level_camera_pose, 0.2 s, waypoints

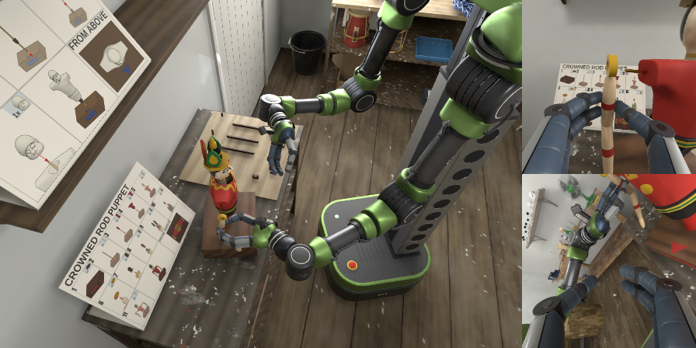R 36 866 671, -2 42 -91, -58 74 35, 31, tips 0 -25 145, 12 23 146, -12 24 147. L -137 885 483, -98 2 19, 19 7 98, 12, tips 0 14 145, 12 -15 147, -12 -15 147. Base. Camera 1877, -3 80 60, 100 4 0
R509716418498542409442574535031t500500500i500500500m500500500 L466721371402502519519507598012t500500500i500500500m500500500 B500500500

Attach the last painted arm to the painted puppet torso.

Ri500499500 L464722373402501517517509598000t500486495i500513495m500512495
